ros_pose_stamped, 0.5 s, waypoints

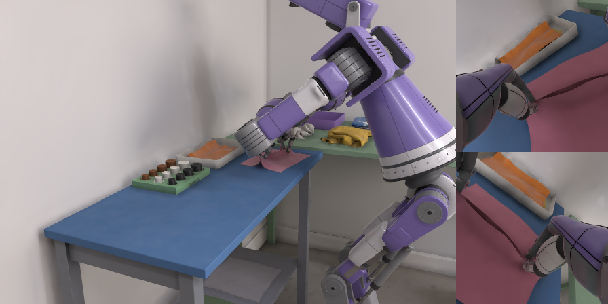R 400 -159 22, 1 0 -100, 100 7 1, 0, tips 16 32 124, 19 46 124, 6 45 63, -10 43 56. L 403 16 38, 0 0 -100, -100 -8 0, 0, tips 16 -45 122, 16 -60 124, 7 -45 62, -10 -44 55. Base. Camera -249 1374 484, 49 -83 -27, -86 -50 -2
right_pose: {position: {x: 0.3997, y: -0.1588, z: 0.0217}, orientation: {x: 0.680, y: 0.733, z: 0.001, w: 0.002}}
right_gripper: {position: 0.0000}
right_thumb: {thumb_x: 0.0156, thumb_y: 0.0324, thumb_z: 0.1243}
right_index: {index_x: 0.0193, index_y: 0.0463, index_z: 0.1242}
right_middle: {middle_x: 0.0065, middle_y: 0.0451, middle_z: 0.0626}
right_ring: {ring_x: -0.0103, ring_y: 0.0428, ring_z: 0.0556}
left_pose: {position: {x: 0.4030, y: 0.0156, z: 0.0379}, orientation: {x: 0.734, y: -0.680, z: 0.001, w: 0.001}}
left_gripper: {position: 0.0000}
left_thumb: {thumb_x: 0.0157, thumb_y: -0.0446, thumb_z: 0.1223}
left_index: {index_x: 0.0157, index_y: -0.0603, index_z: 0.1238}
left_middle: {middle_x: 0.0066, middle_y: -0.0448, middle_z: 0.0624}
left_ring: {ring_x: -0.0099, ring_y: -0.0435, ring_z: 0.0555}
base: {forward: 0.0000, left: 0.0000, turn_left: 0.000}

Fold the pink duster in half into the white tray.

right_pose: {position: {x: 0.4117, y: -0.1576, z: 0.0350}, orientation: {x: 0.680, y: 0.733, z: 0.002, w: 0.003}}
right_thumb: {thumb_x: 0.0166, thumb_y: 0.0477, thumb_z: 0.1196}
right_index: {index_x: 0.0196, index_y: 0.0335, index_z: 0.1181}
right_middle: {middle_x: 0.0065, middle_y: 0.0451, middle_z: 0.0625}
right_ring: {ring_x: -0.0103, ring_y: 0.0421, ring_z: 0.0560}
left_pose: {position: {x: 0.4030, y: 0.0156, z: 0.0378}, orientation: {x: 0.734, y: -0.680, z: 0.001, w: 0.001}}
left_thumb: {thumb_x: 0.0167, thumb_y: -0.0522, thumb_z: 0.1194}
left_index: {index_x: 0.0169, index_y: -0.0514, index_z: 0.1209}
left_middle: {middle_x: 0.0065, middle_y: -0.0446, middle_z: 0.0631}
left_ring: {ring_x: -0.0099, ring_y: -0.0436, ring_z: 0.0555}
